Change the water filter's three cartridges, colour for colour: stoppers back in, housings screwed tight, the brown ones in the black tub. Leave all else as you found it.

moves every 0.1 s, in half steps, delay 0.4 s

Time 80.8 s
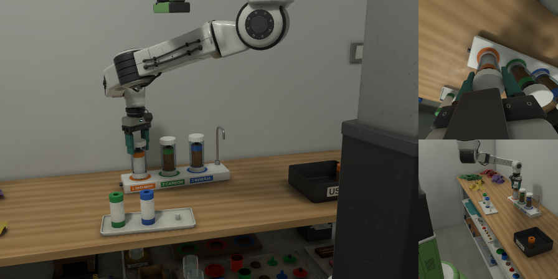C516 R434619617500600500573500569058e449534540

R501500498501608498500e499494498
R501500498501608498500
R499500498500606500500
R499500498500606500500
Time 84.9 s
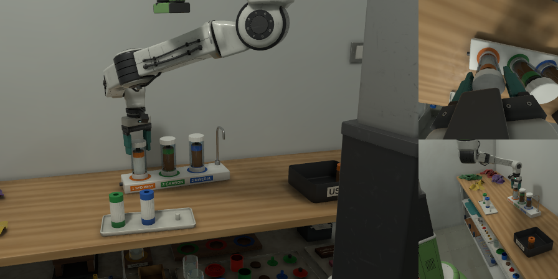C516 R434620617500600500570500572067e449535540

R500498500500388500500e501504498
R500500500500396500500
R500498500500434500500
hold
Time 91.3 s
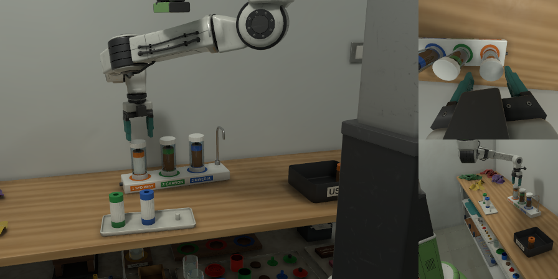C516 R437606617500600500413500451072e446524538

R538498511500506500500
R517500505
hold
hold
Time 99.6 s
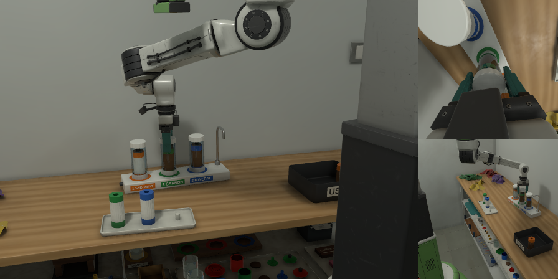C516 R460620625500600500501500400067e452534548

R500498500
R501500498501504498500
hold
hold
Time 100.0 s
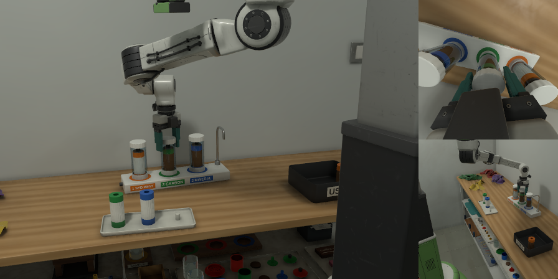C516 R460620625500600500422499438067e452532548

R502498501500500500460
R500498500500500500460
R500498500500500500460
hold
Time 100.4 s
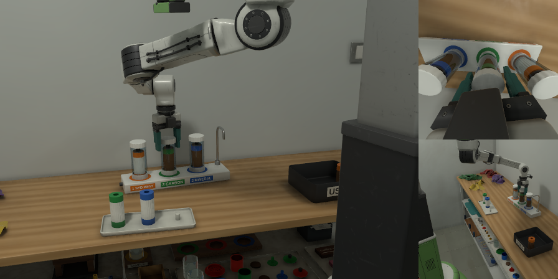C516 R460620625500600500415500447067e452532548

R500500500500500500460
R500500500500500500490
R500500500499492502490
R500500500499456502490
R500500500500416500500e500500500
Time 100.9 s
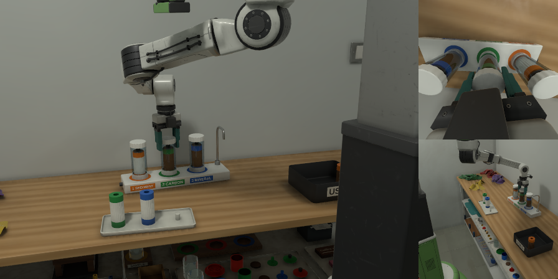C516 R460619625500600500415500447058e452532548

R500500500500396500500
R500500500499392502500
R500500500499392502500e501506496
R500500500500392500500
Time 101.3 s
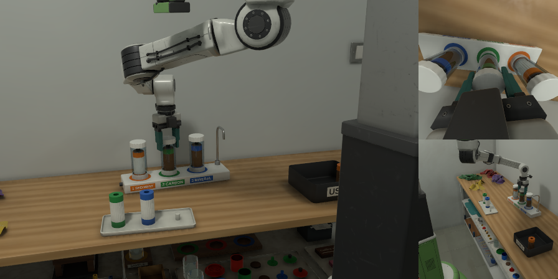C516 R460619625500600500423500437058e452532548

R500500500500392500500e501504498
R500500500500392500500
R500500500498392499500
R500500500498392499500e502506501
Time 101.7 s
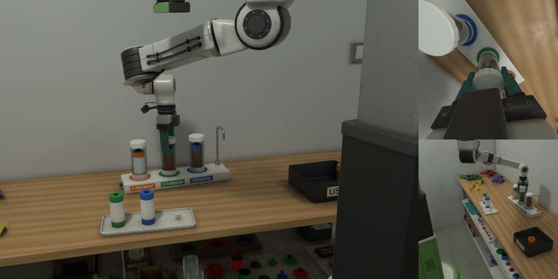C516 R460619625500600500480500402058e452533547

R500500500500392500500
R500500500500392500500
R500500500500392500500e502506499
R500500500500392500500
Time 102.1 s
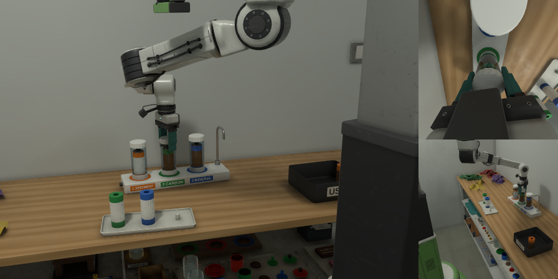C516 R460619625500600500564500423058e452535547

R500500500500392500500
R500500500500392500500e502510499
R500500500500392500500
R500500500500392500500e502508499
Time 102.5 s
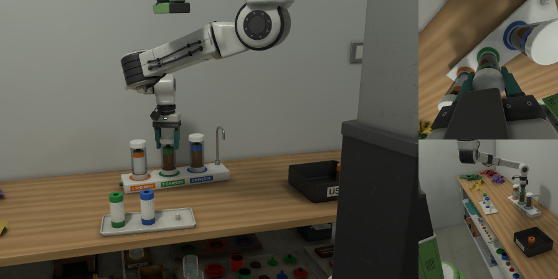C516 R460619625500600500600500491058e452536546

R500500500500392500500
R500500500500392500500
R500500500500392500500e503510497
R498500499500394500500
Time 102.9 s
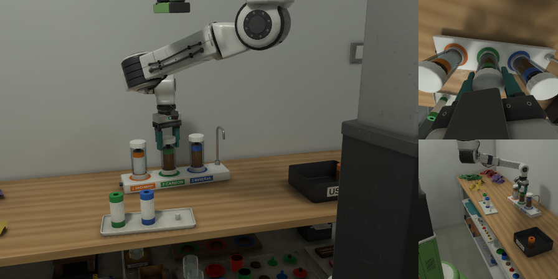C516 R460619625500600500576500565058e453538546

R498500499500394500500
R498500499500400500500e504512495
R500500500500436500500
R500500500500474500500
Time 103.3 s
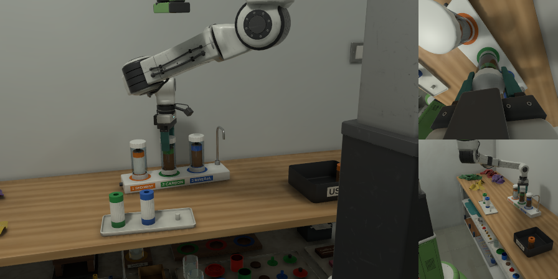C516 R460619625500600500507500600058e454541545

hold
hold
R498500499500500500510
R498500499500500500509
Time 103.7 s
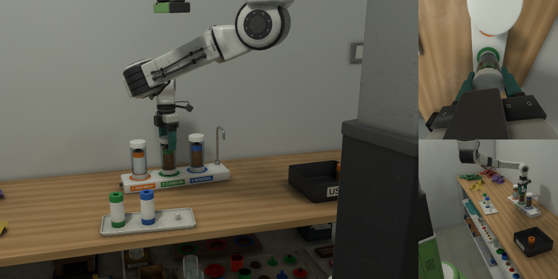C516 R460619625500600500445500583058e454543544

hold
hold
hold
hold
R502500501500508500500
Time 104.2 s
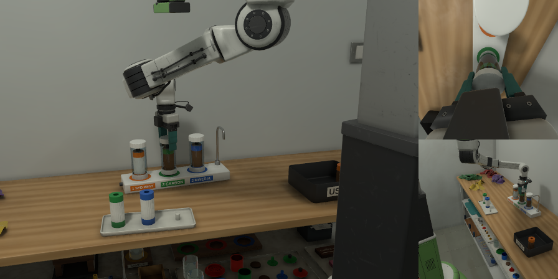C516 R460619625500600500442500582058e454543544

R502500501500546500500
R500498500500588500500e495486503
R500498500500608500500
R500498500500612500500e495484503
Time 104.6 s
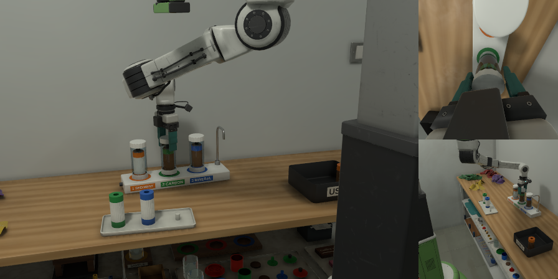C516 R460619625500600500442500582067e454543544

R502500499501612498500
R500498500501612498500e495486503
R500498500500612500500
R500498500500612500500
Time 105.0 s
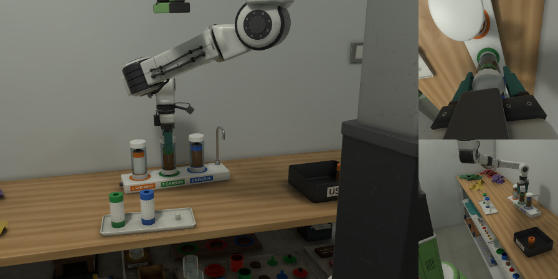C516 R460619625500600500492500600067e454541545

R502500501500612500500e499490504
R500500500500610500500
R500500500500612500500e497486503
R500500500500612500500
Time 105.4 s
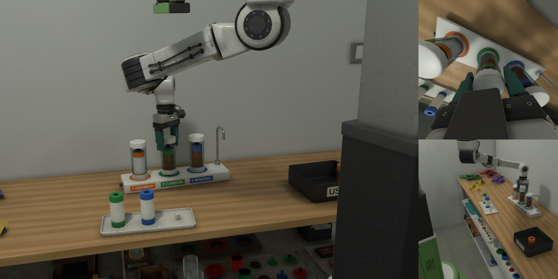C516 R460619625500600500568500573067e453538546

R500498500500612500500
R501498498500612500500e498490501
R501500498500612500500
R500500500500612500500e499490504
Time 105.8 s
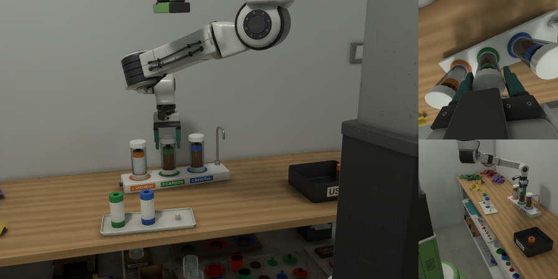C516 R460619625500600500600500500067e453536546

R500500500500610500500
R500498500500610500500e498490501
R500498500501612498500
R500498500501612498500e498492499
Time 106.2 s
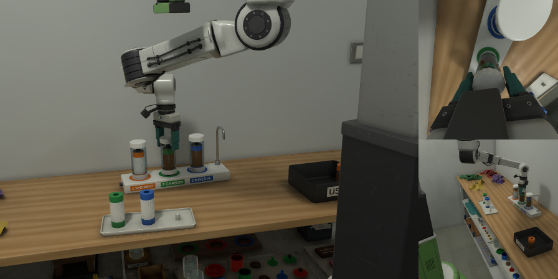C516 R460619625500600500568500427067e452535547

R500500500500612500500
R500500500502604501500
R500500500500566500500e499494502
R501498498500524500500
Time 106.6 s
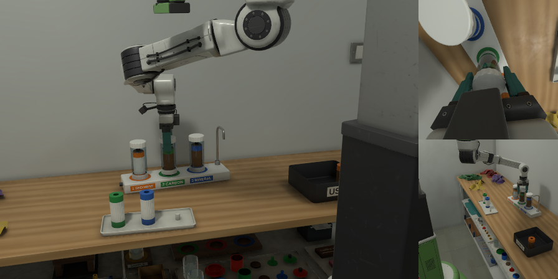C516 R460619625500600500493500400067e452533548

R502498501500504500500
R500500500
R500500500
R501500498500500500460
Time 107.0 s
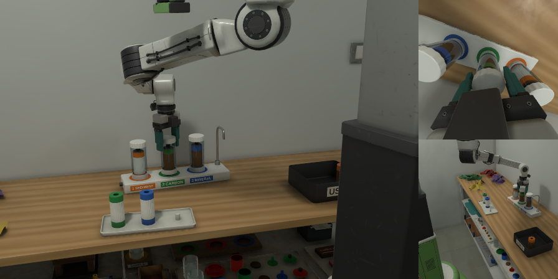C516 R460619625500600500431500428067e452532548

R500500500500500500460
R500500500500500500460
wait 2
R500498500500500500460
R500498500500492500490
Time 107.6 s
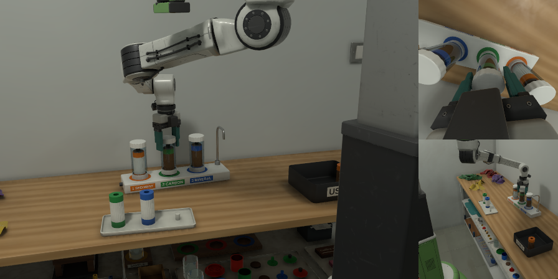C516 R460619625500600500429500429067e452532548

R500498500500456500490
R500498500500416500490
R500498500500396500500e500502500
R500498500500392500500
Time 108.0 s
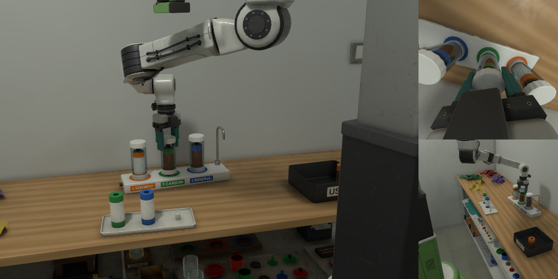C516 R460619625500600500429500429059e452532548

R500498500500392500500
R500498500500392500500e501504498
R500498500500392500500
R500498500500392500500
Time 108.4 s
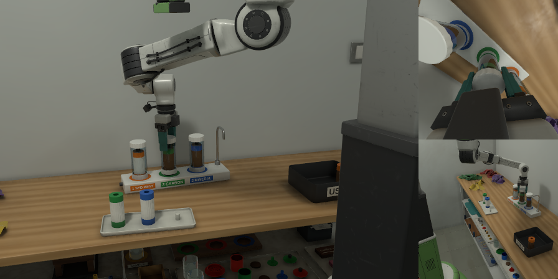C516 R460619625500600500473500404058e452533547

R500498500500392500500e501506502
R500498500500394500500
R500498500500394500500
R500498500500392500500e502506501
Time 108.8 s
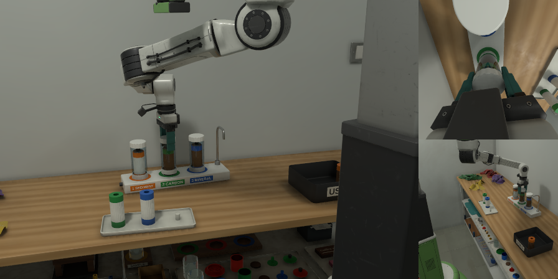C516 R460619625500600500550500413058e452534547

R500498500500392500500
R499498502500392500500
R499498502500392500500e502508499
R499498502500392500500
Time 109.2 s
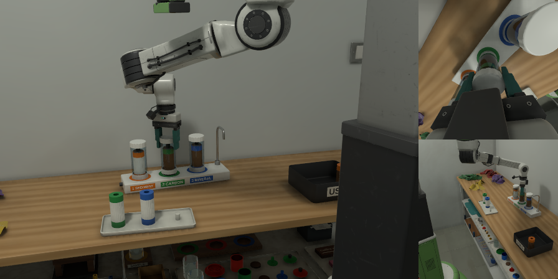C516 R460619625500600500594500465058e452536546

R500498500500392500500e502508499
R500498500500392500500
R498498499500392500500e502510499
R498498499500392500500
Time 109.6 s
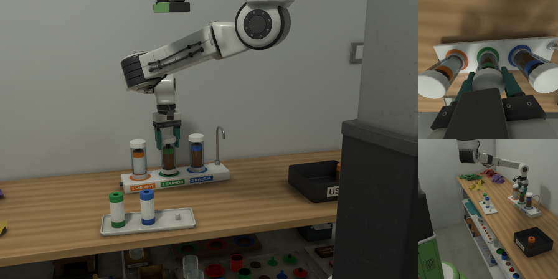C516 R460619625500600500586500551058e453538546

R498498499500392500500e503510497
R498498499500392500500
R498498499500392500500e503510497
R498498499500400500500
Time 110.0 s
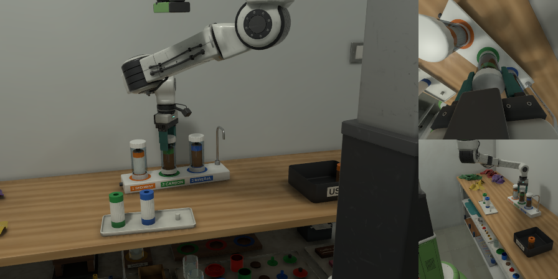C516 R460619625500600500524500597058e453540545

R498498499500436500500
hold
R498498499500496500500
hold
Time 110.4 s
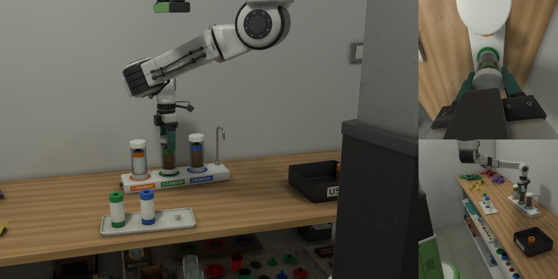C516 R460618625500600500448500585058e454542544

R498498499500500500510
R498498499500500500509
hold
hold
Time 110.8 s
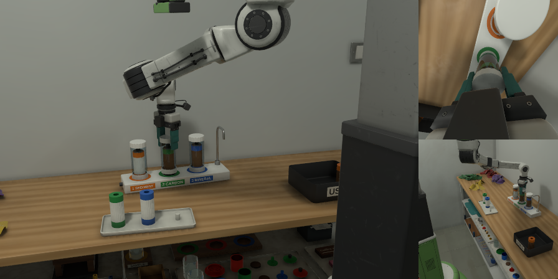C516 R460618625500600500426500567058e455544544

hold
hold
R502500499500508500500
R502500499500546500500
R500500500501588498500e495486503
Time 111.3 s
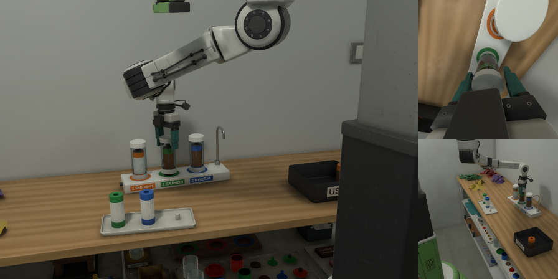C516 R460618625500600500425500566067e455543544

R500500500501608498500
R500498500500610500500e494482505
R502498501500612500500
R500498500500612500500
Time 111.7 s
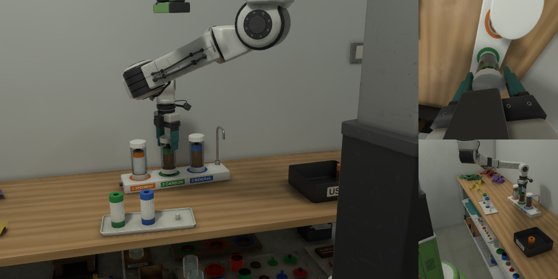C516 R460618625500600500435500576067e454543544

R501500498500612500500e495486503
R500500500500612500500
R500498500500612500500
R502498501500612500500e498488501
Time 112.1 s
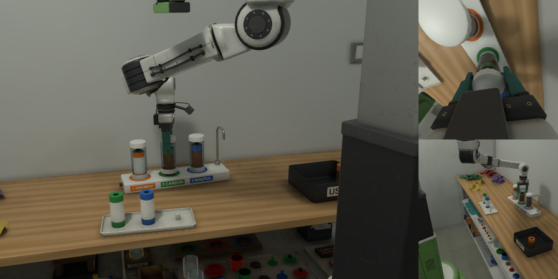C516 R460618625500600500510500599067e453540545

R500498500500612500500
R500500500500612500500e498488501
R500500500500612500500
R500500500500612500500e498488501
